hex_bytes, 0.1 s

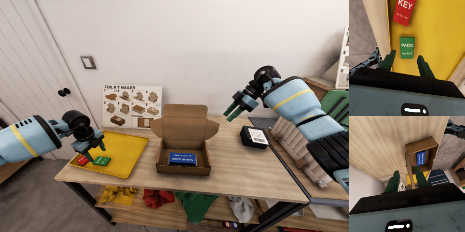R 255 316 450, -51 86 -3, -7 -7 -100, 40. L -380 484 363, 1 100 1, 36 -1 93, 58. Base. Head 5 35. Camera 1403, 0 57 82, 100 0 0

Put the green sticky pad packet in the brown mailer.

800800800800800800A307F87FD87C8007F6776792800800800800800
